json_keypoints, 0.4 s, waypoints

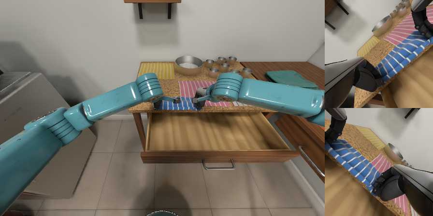R 597 -173 809, 2 0 -100, 100 0 2, 0, tips 18 43 122, 24 57 125, 4 56 125. L 595 23 808, 2 0 -100, -100 -1 -2, 0, tips 16 -47 122, 17 -60 125, 4 -52 122. Base. Head 0 47. Camera 220 0 1203, 68 0 -73, 0 -100 0
{"right": {"points": [594.4, -172.7, 929.0, 586.7, -172.9, 808.8, 606.7, -172.9, 809.2], "thumb": [18.2, 42.6, 122.4], "index": [23.6, 56.8, 125.0], "middle": [3.8, 55.9, 124.7]}, "left": {"points": [593.4, 23.0, 928.2, 585.4, 22.9, 808.1, 605.4, 23.1, 808.4], "thumb": [16.2, -46.8, 121.7], "index": [17.1, -59.7, 125.2], "middle": [3.7, -52.4, 122.3]}, "base": [0.0, 0.0, 0.000], "head": [0.000, 0.819]}

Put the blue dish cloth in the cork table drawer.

{"right": {"points": [509.3, -173.5, 843.3, 500.6, -173.8, 723.2, 520.6, -173.7, 723.4], "thumb": [19.2, 69.2, 108.4], "index": [19.4, 36.1, 114.9], "middle": [4.8, 47.0, 120.4]}, "left": {"points": [508.1, 22.4, 843.5, 499.8, 22.3, 723.4, 519.8, 22.5, 723.7], "thumb": [19.3, -70.8, 108.6], "index": [19.8, -37.5, 115.5], "middle": [4.7, -49.3, 120.5]}, "head": [0.000, 0.822]}
